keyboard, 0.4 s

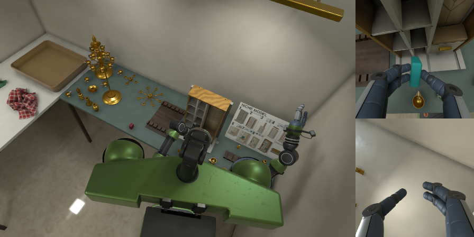R 655 830 632, 50 -16 85, 49 86 -12, 33, tips 0 -25 145, 12 24 147, -12 24 147. L 167 1324 770, 18 85 49, 78 18 -60, 16, tips 0 18 145, 12 -15 146, -12 -15 146. Base. Camera 2276, 5 83 56, 100 -6 0

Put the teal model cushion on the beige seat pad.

L> d13 f3 s3 i13 e21 j7 x15
